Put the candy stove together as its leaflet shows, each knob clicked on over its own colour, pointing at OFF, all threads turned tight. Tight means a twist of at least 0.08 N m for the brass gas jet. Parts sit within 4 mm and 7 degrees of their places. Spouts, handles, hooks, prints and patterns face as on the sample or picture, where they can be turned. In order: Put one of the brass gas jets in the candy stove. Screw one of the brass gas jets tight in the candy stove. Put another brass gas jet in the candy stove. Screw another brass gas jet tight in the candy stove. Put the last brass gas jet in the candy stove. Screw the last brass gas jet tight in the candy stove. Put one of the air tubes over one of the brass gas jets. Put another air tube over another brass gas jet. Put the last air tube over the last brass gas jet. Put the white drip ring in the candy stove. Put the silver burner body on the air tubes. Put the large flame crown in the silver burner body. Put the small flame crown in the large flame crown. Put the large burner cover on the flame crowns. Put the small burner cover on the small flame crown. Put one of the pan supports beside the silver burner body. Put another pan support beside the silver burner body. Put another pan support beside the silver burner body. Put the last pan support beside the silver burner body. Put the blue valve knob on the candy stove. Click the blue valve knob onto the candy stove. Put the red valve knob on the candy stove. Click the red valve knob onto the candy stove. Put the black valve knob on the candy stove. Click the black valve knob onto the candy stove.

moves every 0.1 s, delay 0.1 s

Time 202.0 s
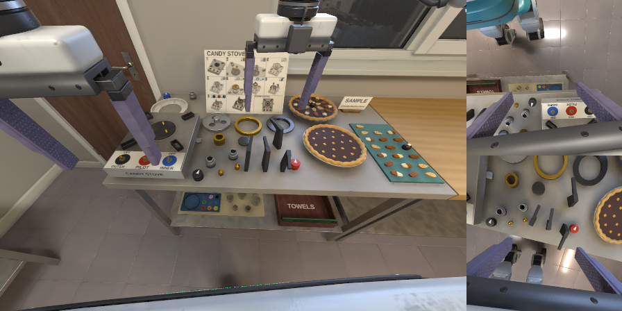C549 R527556337500600500600500507128e587506296 L450553291500600500400500493128e383506264

hold
B500500498
B500500492
B500500485
B500500477
R501500500 B500500469
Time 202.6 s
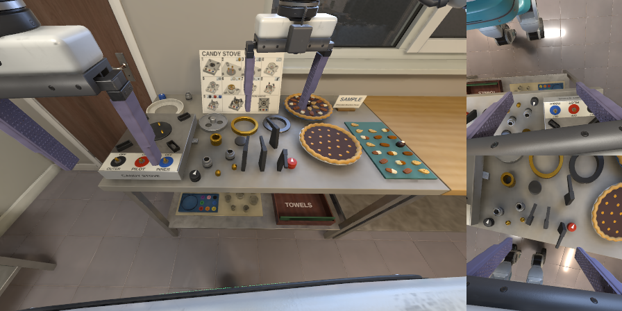C549 R527556337500600500600500507128e587506296 L450553291500600500400500493128e383506264

B500500462
L501500500 B500500455
B500500449
R501500500 B500500443
B500500438
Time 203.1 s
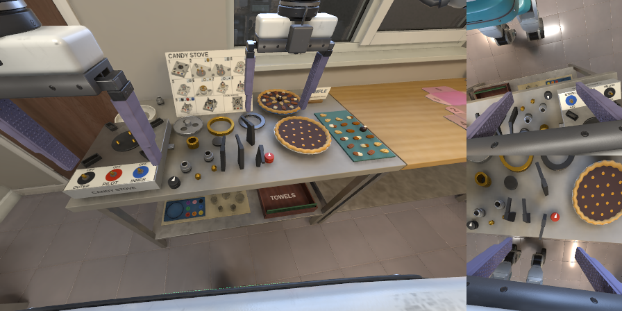C549 R527556337500600500600500507128e586506298 L451553291500600500400500493128e382506261

B500500433
L501500501 B500500428
B500500425
B500500422
B500500420
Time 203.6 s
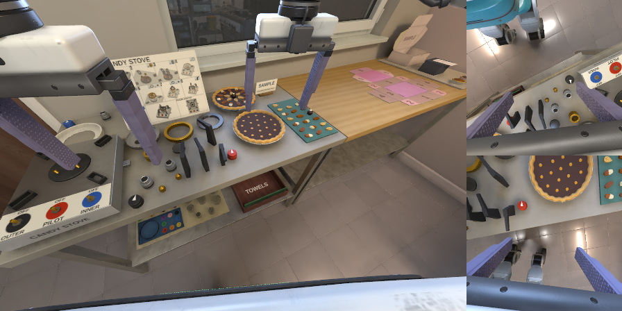C549 R527556337500600500600500507128e585506298 L451553291500600500400500493128e382505260

R501500499 B500500418
B500500418
B500500418
B500500418
B500500420
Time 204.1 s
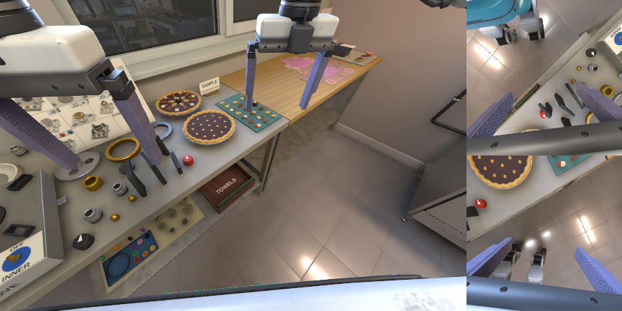C549 R527556337500600500600500507128e585506298 L451553291500600500400500493128e382505260

B500500422
B500500425
B500500428
R499500500 B500500433
B500500437
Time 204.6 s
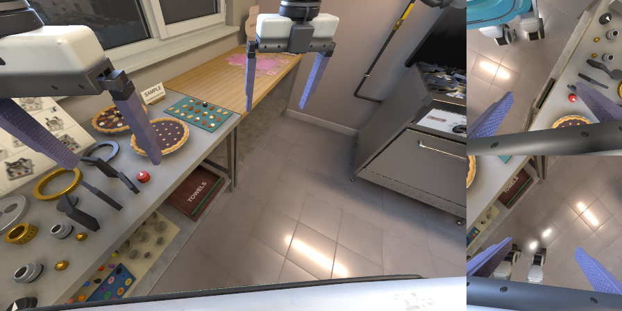C549 R527556337500600500600500507128e586506298 L451553291500600500400500493128e382505261

B500500443
L499500499 B500500449
B500500455
B500500461
B500500469
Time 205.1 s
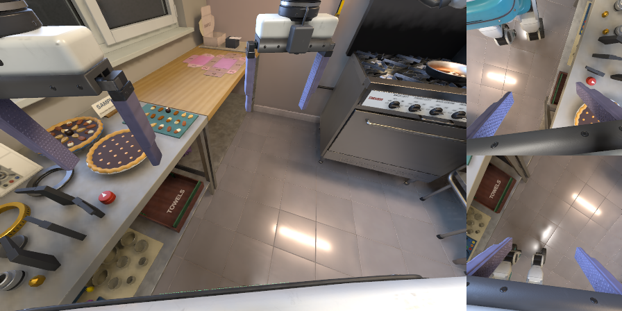C549 R527556337500600500600500507128e586506297 L451553291500600500400500493128e383506262

R499500500 B500500476
B500500484
R499500500 L499500500 B500500492
B502500498
B508500500
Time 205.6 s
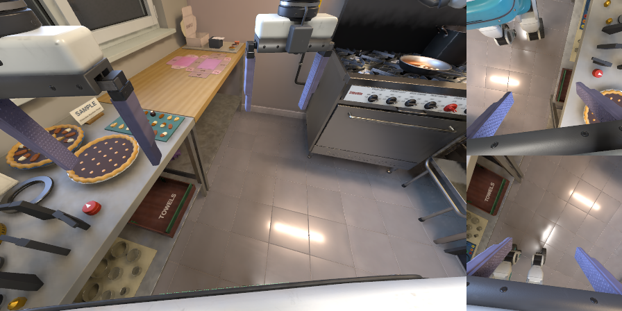C549 R527556337500600500600500507128e587506296 L450553291500600500400500493128e383506264

B517500500
R500501502 B526500500
B534500500
B541500500
B548500500
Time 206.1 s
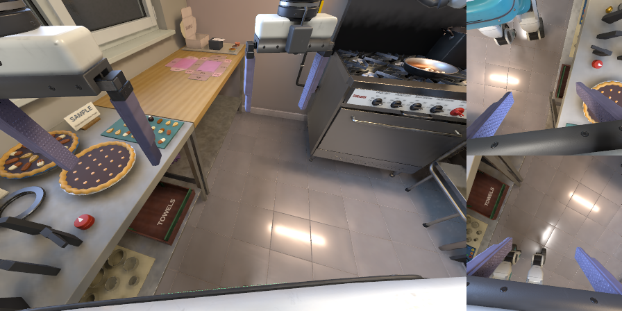C549 R527556337500600500600500507128e588506294 L450553291500600500400500493128e383506262

B554500501
B559500501
B564500500
B567500500
B568500500
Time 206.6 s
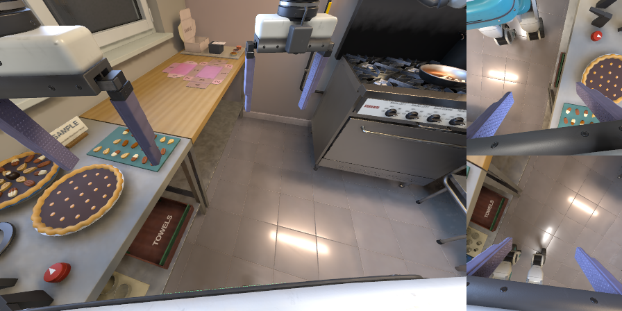C549 R527556337500600500600500507128e588506292 L450553291500600500400500493128e383506260

B569500500
B569500501
B567500501
B564500500
B561500500
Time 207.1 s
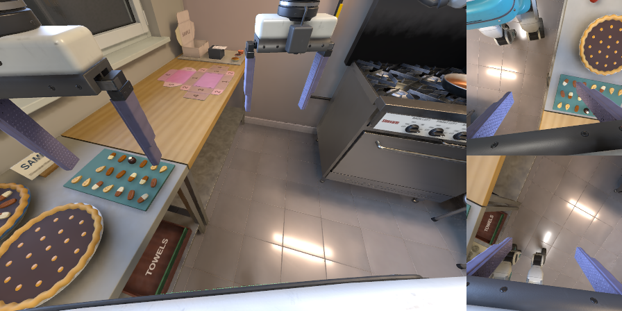C549 R527556337500600500600500507128e588506292 L450553291500600500400500493128e384506260

B556500500
B551500500
B544500500
B537500501
B529500501
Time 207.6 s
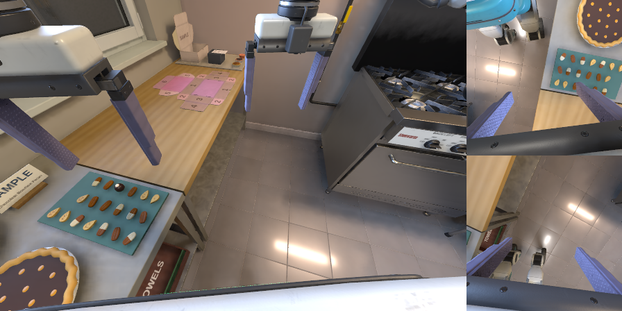C549 R527556337500600500600500507128e587506294 L450553291500600500400500493128e383506261

B521500500
B512500500
R500499499
hold
hold
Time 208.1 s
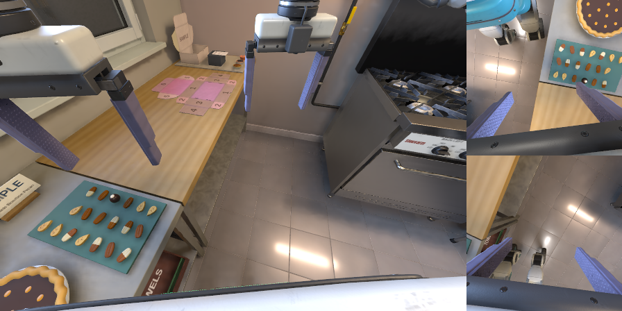C549 R527556337500600500600500507128e587506296 L450553291500600500400500493128e383506264

hold
hold
L494493502500498500460
L485487503501496501460
L471495506501495501460
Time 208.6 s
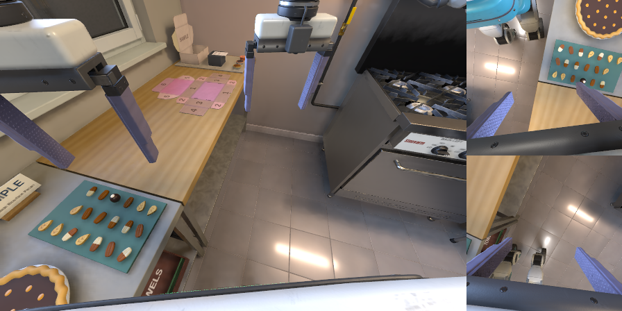C549 R527556337500600500600500507128e587506296 L448551291500600500400500491128e383506263

L458507510501494501500
L451514512501492502460
L450515512501492502460
L450515512502492502469
L450515512502492502500e485516475
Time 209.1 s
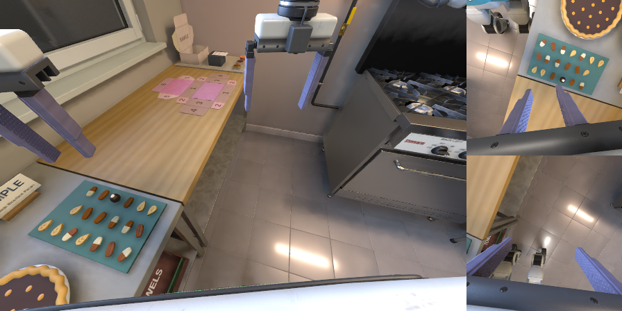C549 R527556337500600500600500507128e587506296 L425555297498600502402498478038e373514253

L450515512502492502500
L451515512502492502500
L451515512502493502500
L451514512502493502500
L450514512502492502500
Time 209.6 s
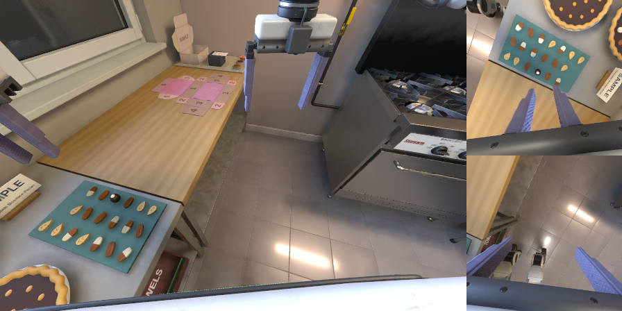C549 R527556337500600500600500507128e587506296 L397564303495600505407497464036e366524241

L450515513502492502500
L451515513502492502500
L451514512502492502500
L451514512503492502500
L451515513503493502500
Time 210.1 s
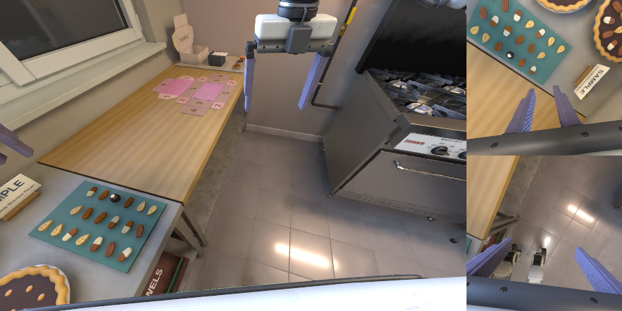C549 R527556337500600500600500507128e587506296 L370572310492599506414496450036e365529235

L451515513502493502500e501499502
L451514513502492502500
L451513514503492502500
L452516514503492502500
L453520513503492502500
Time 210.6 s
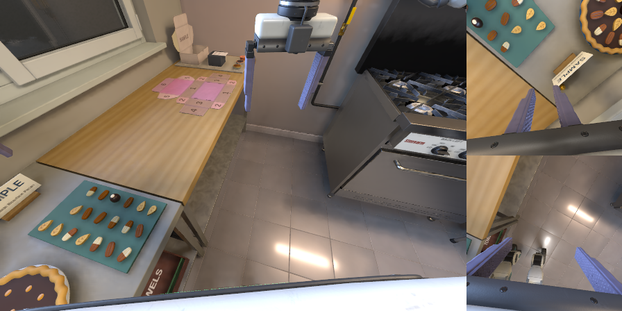C549 R527556337500600500600500507128e587506296 L343580316489599508422497438036e365529238

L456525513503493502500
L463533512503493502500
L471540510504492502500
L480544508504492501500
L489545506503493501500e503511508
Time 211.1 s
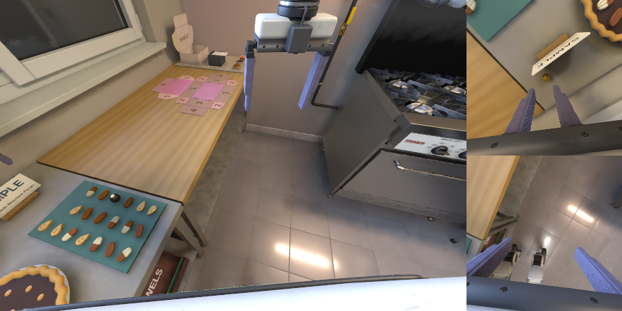C549 R527556337500600500600500507128e587506296 L322598321485598511432498427036e367532247

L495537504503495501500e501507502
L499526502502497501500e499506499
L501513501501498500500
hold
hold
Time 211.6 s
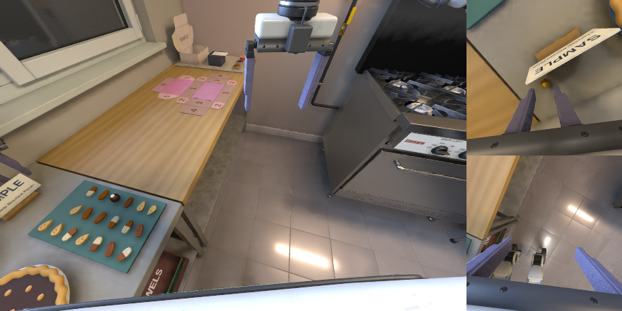C549 R527556337500600500600500507128e587506296 L320612322484598513438500422036e368536249

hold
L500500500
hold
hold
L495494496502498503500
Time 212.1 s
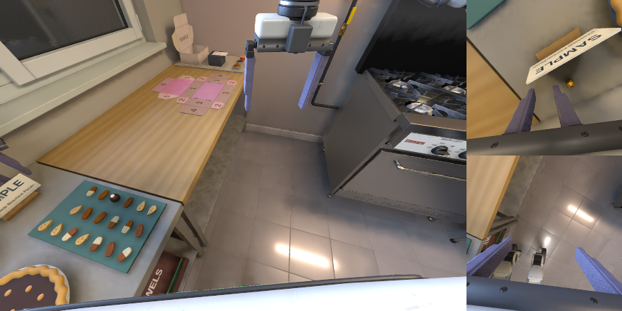C549 R527556337500600500600500507128e587506296 L320612322484598513438500422036e368536249

L488490491504495506500
L479493482505493508500
L474498477506493509500
L478504481506494507500
L486509488505495505500
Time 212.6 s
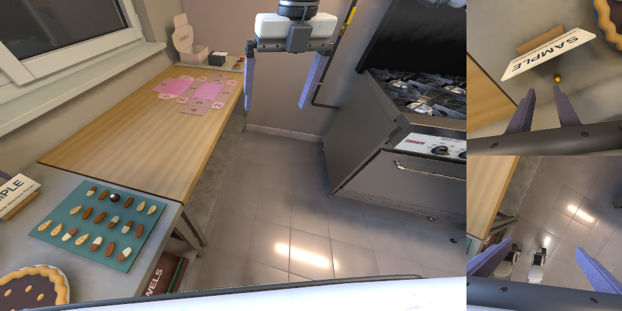C549 R527556337500600500600500507128e587506296 L311610314470594519446499416036e365536237

L493512495
L498515499
L500518500500500501500
L500519500
L500516500
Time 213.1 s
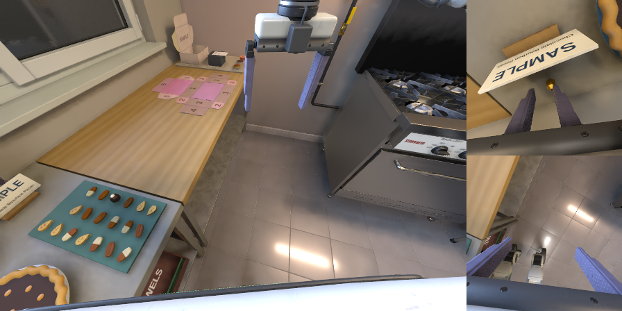C549 R527556337500600500600500507128e587506296 L308617312466592520449500414036e364537233

L500516500499500499464
L501516502
hold
hold
hold
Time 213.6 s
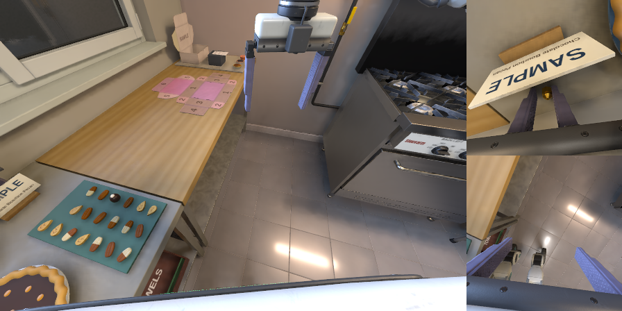C549 R527556337500600500600500507128e587506296 L309622312466592520449500414020e364538234

hold
hold
hold
hold
hold
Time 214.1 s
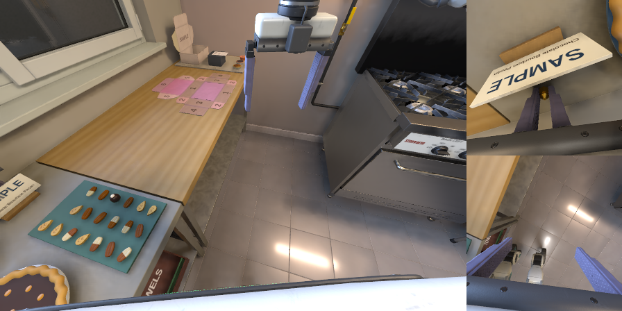C549 R527556337500600500600500507128e587506296 L308622312466592520449500414018e364539235

L500488500
L502474498
L508461494
L516455488
L524455483
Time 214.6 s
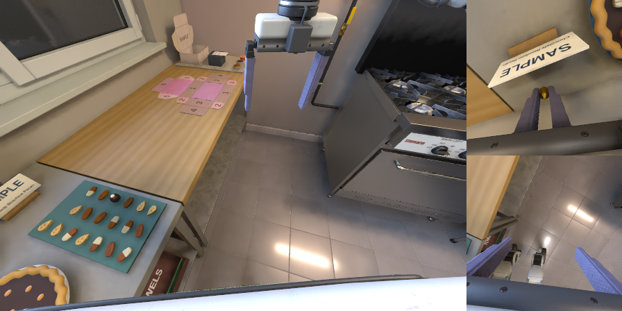C549 R527556337500600500600500507128e587506296 L311609311466592520449500414018e363537230

L529459480
L531461478
L529464479
L522479484
L515494490
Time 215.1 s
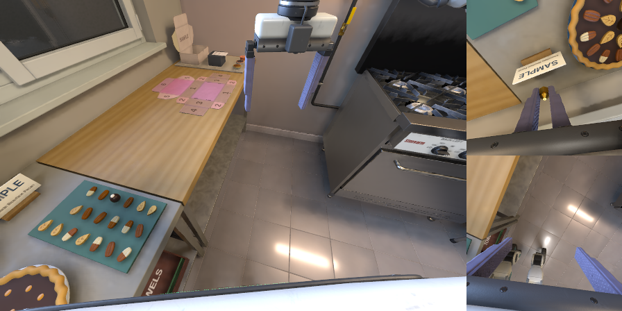C549 R527556337500600500600500507128e587506296 L326587300465592521449500414018e363537214

L508501496
hold
hold
hold
B499500496
B499500484
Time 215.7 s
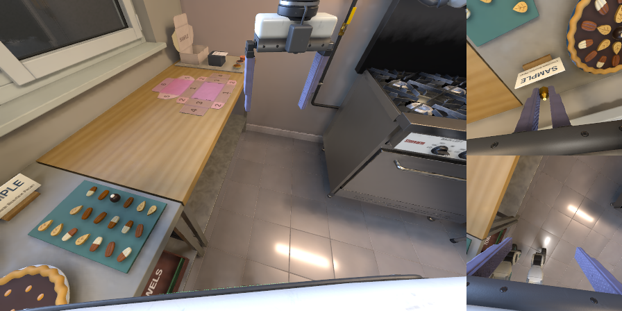C549 R527556337500600500600500507128e587506296 L329587298466592520449500414018e364537211

B500500467
R502500500 L501499501 B501500451
L502500502 B500500440
B500500436
L501499500500501500500 B500500437
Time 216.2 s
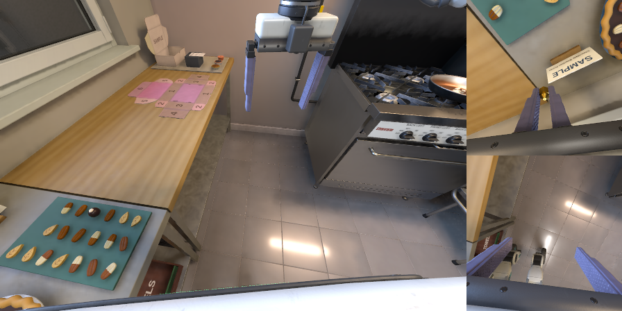C549 R527556337500600500600500507128e588506296 L329587298466592520449500414018e364537211

B500500443
L499500500 B500500454
B500500469
L499500498501500500500 B500500486
R498500500 L498501498 B497500498
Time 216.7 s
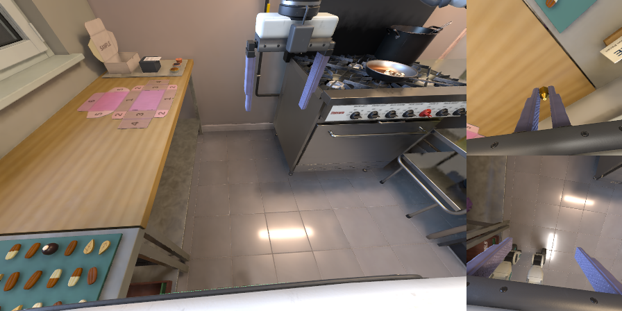C549 R527556337500600500600500507128e587506296 L329587298466592520448500414018e363537212

B492500502
L500500499 B486500501
B479500500
B473500500
B468500500
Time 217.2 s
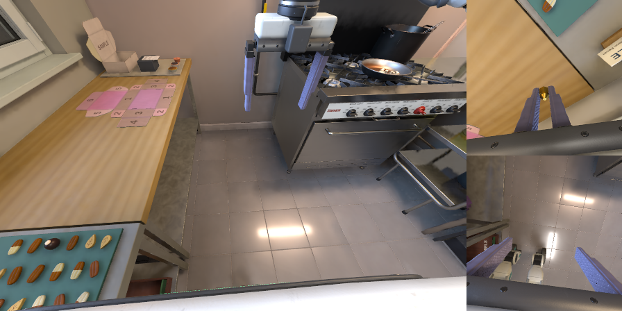C549 R527556337500600500600500507128e587506294 L329587298466592520448500414018e364537209

B463500500
B457500500
B452500500
B448500500
B444500500
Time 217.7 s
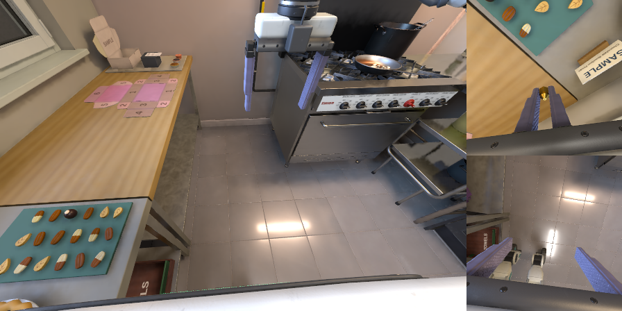C549 R527556337500600500600500507128e587506296 L329587298466592520448500414018e364537211

B440500500
B437500500
B434500500
B431500500
B430500500
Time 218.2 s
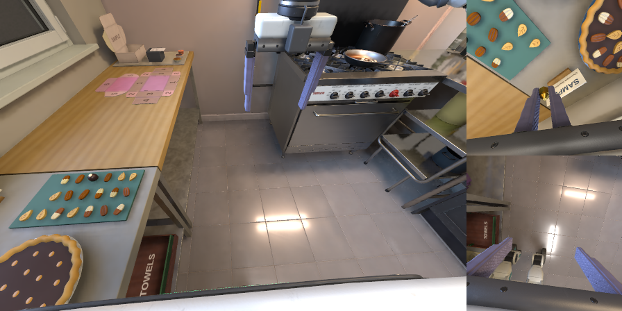C549 R527556337500600500600500507128e587506296 L329587298466592521448500414018e364537211

B429500500
B428500500
B427500500
B427500500
B428500500
